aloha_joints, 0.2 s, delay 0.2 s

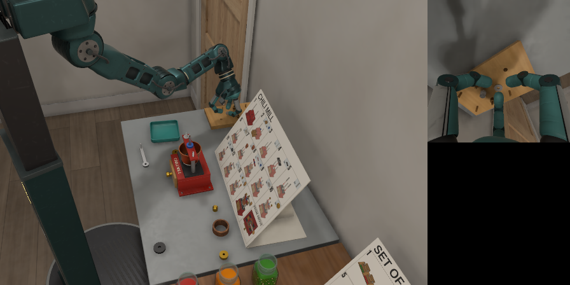R joints -7 42 59 -39 -98 -97, 598 -2 44, -1 3 -100, -12 99 3, 28, tips 0 -22 136, 19 11 136, -19 11 136. Torso joints 684. Base. Camera -202 -985 1025, 45 59 -67, 81 -58 3
[-0.119, 0.726, 1.021, -0.673, -1.716, -1.687, 0.19, 0.000, -0.022, 0.136, 0.019, 0.011, 0.136, -0.019, 0.011, 0.136, 0.684, 0.000, 0.000, 0.000]

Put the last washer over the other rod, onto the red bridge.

[-0.163, 0.860, 0.708, -0.693, -1.633, -1.491, 0.18, 0.000, -0.022, 0.136, 0.020, 0.011, 0.136, -0.019, 0.011, 0.136, 0.683, 0.000, 0.000, 0.000]
